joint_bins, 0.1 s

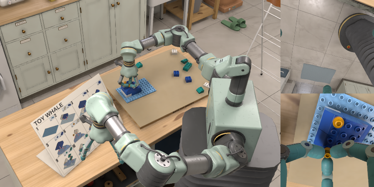R joints 97 61 -98 96 -120 105 -26, 491 -388 979, 0 1 -100, -89 -46 0, 10, tips 0 -13 132, 12 7 132, -11 6 132. L joints 123 36 -102 86 -108 124 -84, 508 220 1199, 0 0 -100, 0 -100 0, 142, tips 0 82 147, 71 -41 147, -71 -41 147. Torso joints 388. Base. Camera 300 1015 2253, 7 -73 -68, -99 -10 1

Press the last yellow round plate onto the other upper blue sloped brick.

128 128 128 128 128 128 128 0 128 128 128 128 128 128 128 128 128 128 128 128 128 128 128 128 255 128 128 128 128 128 128 128 128 128 128 128 128 128
